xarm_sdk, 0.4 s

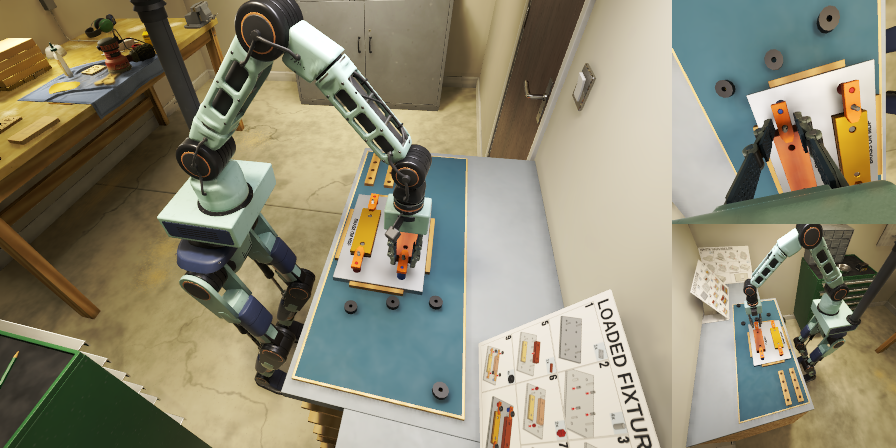R 517 -41 77, 0 0 -100, -100 1 0, 36. Base. Camera 549 -608 786, -23 66 -72, 96 25 -8
arm.set_servo_cartesian([517.0, -40.7, 76.6, 179.9, 0.0, -90.3])
arm.set_gripper_position(222)
base.move(0.0, 0.0, 0.0)

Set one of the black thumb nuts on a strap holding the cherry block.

arm.set_servo_cartesian([513.8, -71.9, 107.9, 179.9, -0.1, -84.3])
arm.set_gripper_position(290)
base.move(0.0, 0.2, 0.0)
